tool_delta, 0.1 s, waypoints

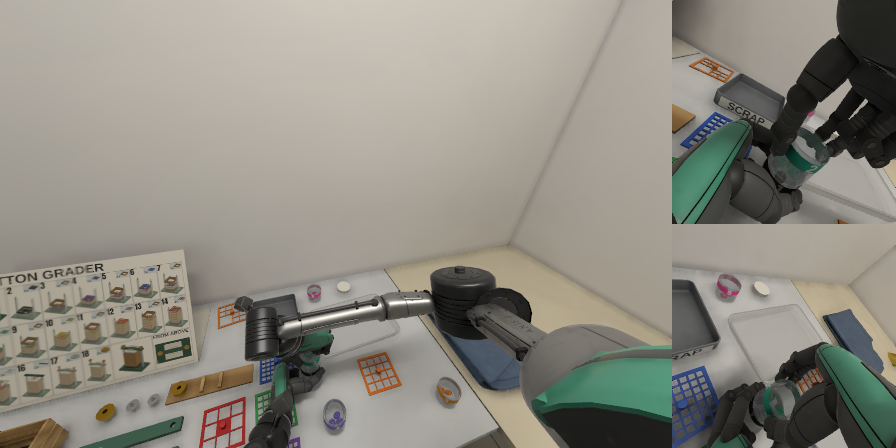R -53 517 313, 0 100 0, 66 0 75, 40, tips 16 17 124, 24 71 125, 6 73 125, -10 43 56, -22 42 51. L -46 571 318, 68 40 61, 67 0 -74, 32, tips 15 -21 124, 24 -65 125, 6 -70 125, -10 -42 56, -22 -42 51. Base. Camera 617, 1 48 87, 100 -2 0

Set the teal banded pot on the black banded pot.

R500500497500500499486t501521495i499491498m499490497r500500500l501499501 L498499499500500499485t504466488i498516495m499519493r500501500l501501501 B500500500
